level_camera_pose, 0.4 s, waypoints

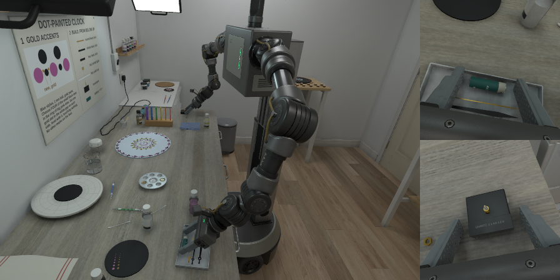R -144 667 1755, -70 71 -2, -2 0 100, 78. L -49 662 562, -71 70 6, 8 0 100, 68. Base. Camera 1436, 2 46 89, 100 -5 0
R464667689430571498498500600078 L488665391429570506508500600068 B500500500

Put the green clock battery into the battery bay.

R464667689430571498498500600063 L488665391429570506508500600055
